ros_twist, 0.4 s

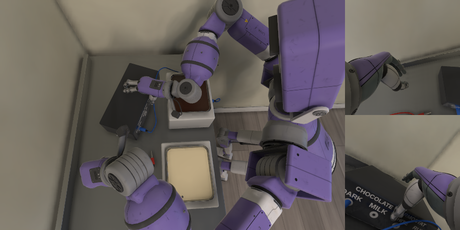R 590 54 118, 50 1 -87, 87 2 50, 96, tips 15 -12 123, 24 104 125, 6 106 126, -10 40 66. L 567 332 198, 12 -23 -96, -82 -57 4, 24, tips 15 -28 125, 23 -67 126, 7 -67 125, -10 -40 66. Base. Camera 373 335 749, 10 -36 -93, -94 -33 3

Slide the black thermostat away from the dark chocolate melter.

right_twist: {linear: {x: 0.028, y: 0.001, z: -0.030}, angular: {x: 0.00, y: 0.00, z: 0.00}}
right_gripper: {position: 0.096}
right_thumb: {thumb_x: 0.000, thumb_y: 0.000, thumb_z: 0.000}
right_index: {index_x: 0.000, index_y: 0.000, index_z: 0.000}
right_middle: {middle_x: 0.000, middle_y: 0.000, middle_z: 0.000}
right_ring: {ring_x: 0.000, ring_y: 0.000, ring_z: 0.000}
left_twist: {linear: {x: 0.000, y: 0.000, z: 0.000}, angular: {x: 0.00, y: 0.00, z: 0.00}}
left_gripper: {position: 0.024}
left_thumb: {thumb_x: 0.000, thumb_y: 0.000, thumb_z: 0.000}
left_index: {index_x: 0.000, index_y: 0.000, index_z: 0.000}
left_middle: {middle_x: 0.000, middle_y: 0.000, middle_z: 0.000}
left_ring: {ring_x: 0.000, ring_y: 0.000, ring_z: 0.000}
cmd_vel: {linear: {x: 0.000, y: 0.000}, angular: {z: 0.000}}
